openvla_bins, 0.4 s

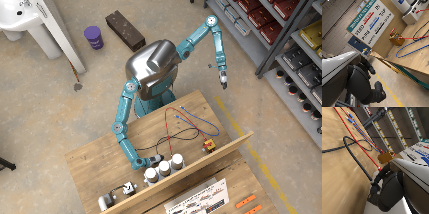R -6 402 1834, 37 44 82, 85 -52 -10, 2, tips 17 34 106, 19 57 108, 6 45 63. L 475 -154 1900, 21 64 74, -10 -73 67, 14, tips 18 -27 106, 17 -67 108, 6 -43 74. Base. Camera 1897, -3 -38 -93

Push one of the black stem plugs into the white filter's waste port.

129 131 128 128 128 128 0 128 128 128 128 128 128 128 128 128 128 128 128 128 128 128 36 128 128 128 128 128 128 128 128 128 128 128 128
